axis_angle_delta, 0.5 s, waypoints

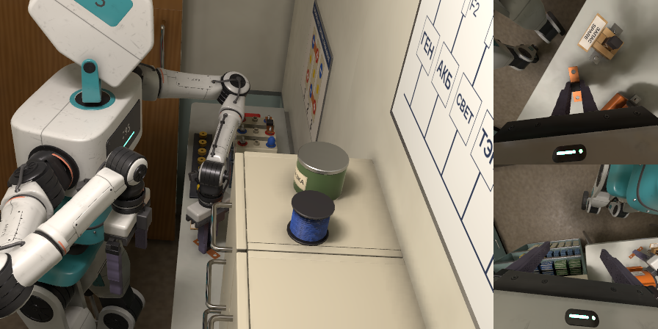R 261 -270 288, 0 0 -100, 0 100 0, 128. L 336 118 12, 0 0 -100, 53 85 0, 21. Base. Camera 626 -1148 1253, -13 80 -59, 97 22 9

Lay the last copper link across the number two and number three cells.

right position: 0.0 0.0 0.0
left position: 0.5 2.9 7.6; rotation: -0.09 -0.08 -0.99 2.8; gripper: 0.0
